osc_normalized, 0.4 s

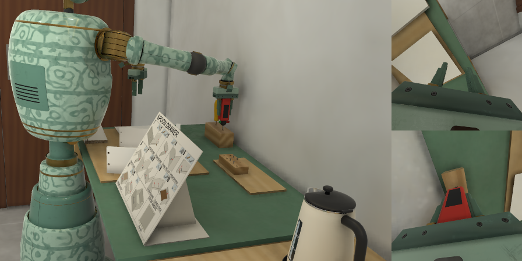R 574 -454 155, 1 0 -100, -75 66 0, 42. L 521 8 185, 1 -1 -100, 100 9 1, 44. Base. Camera -1239 -1284 644, 85 45 -28, 49 -87 7

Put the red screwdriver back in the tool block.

[0.002, 0.001, -0.008, 0.000, 0.000, 0.000, -0.31, 0.000, 0.000, 0.000, 0.000, 0.000, 0.000, 0.21, 0.000, 0.000, 0.000]
